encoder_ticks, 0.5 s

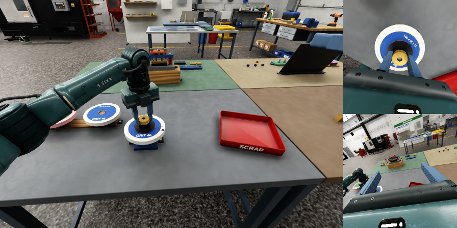R joints 31 49 34 142 -114 88 24, 391 -334 1256, 98 21 -7, 20 -98 -7, 110. L joints 84 12 -70 65 -104 104 77, 559 60 975, 0 0 -100, 45 -89 0, 39. Torso joints 369. Base. Head -4 36. Camera 117 -7 1313, 81 -6 -59, -7 -100 0
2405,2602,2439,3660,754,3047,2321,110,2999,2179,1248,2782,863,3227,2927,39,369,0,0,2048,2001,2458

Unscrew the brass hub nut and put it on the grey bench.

2402,2599,2442,3662,753,3047,2318,110,2990,2177,1261,2784,851,3236,3676,0,371,0,0,2048,1999,2457
